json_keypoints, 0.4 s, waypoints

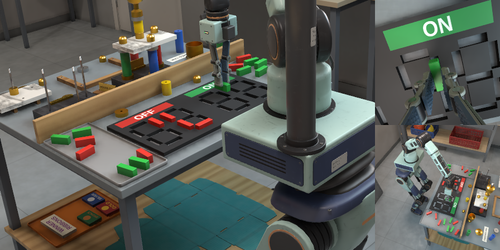R 510 -252 70, -1 0 -100, -1 -100 0, 15. Base. Camera -713 952 750, 68 -59 -43, -68 -73 -8
{"arm": {"points": [511.2, -252.2, 189.7, 510.6, -234.5, 69.7, 510.3, -269.7, 69.7]}, "base": [0.0, 0.0, 0.000]}

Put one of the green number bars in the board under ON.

{"arm": {"points": [511.1, -252.2, 179.7, 510.7, -237.9, 59.8, 510.2, -266.4, 59.7]}}
